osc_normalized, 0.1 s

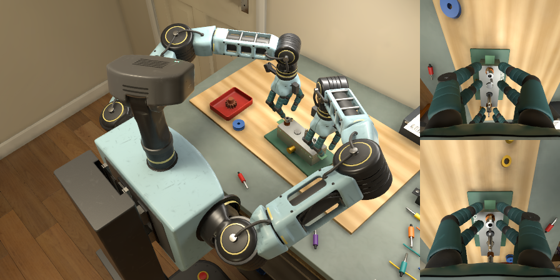R 517 -87 104, 0 0 -100, -100 8 0, 22, tips 19 -19 131, 19 19 131, -19 19 131, -19 -20 131. L 531 81 135, 0 0 -100, 100 -8 0, 27, tips 19 21 131, 19 -22 131, -19 -22 131, -19 22 131. Base. Camera -168 -531 1033, 37 56 -75, 77 -63 -9

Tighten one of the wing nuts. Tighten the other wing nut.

[0.000, 0.000, 0.000, 0.000, 0.000, 0.000, 0.52, 0.000, 0.000, 0.000, 0.000, 0.000, 0.000, 0.000, 0.000, 0.000, 0.000, 0.000, 0.000, 0.000, 0.000, 0.000, 0.000, 0.000, 0.000, 0.52, 0.000, 0.000, 0.000, 0.000, 0.000, 0.000, 0.000, 0.000, 0.000, 0.000, 0.000, 0.000, 0.000, 0.000, 0.000]
